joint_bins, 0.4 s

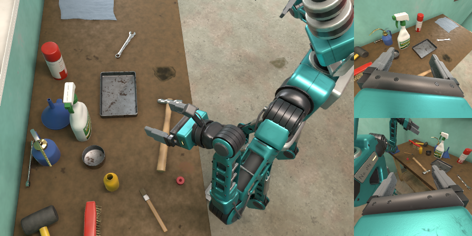R joints 47 41 -3 132 -60 81 -19, 286 -98 359, -3 95 -32, 98 8 16, 94. L joints -8 53 74 137 -100 101 7, 311 450 316, 87 3 -49, 0 -100 -7, 94. Torso joints 220. Camera 107 776 1052, 21 -42 -88, -80 -60 10

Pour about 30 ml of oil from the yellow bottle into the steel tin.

128 128 128 128 128 128 128 255 109 112 106 128 69 120 149 171 128
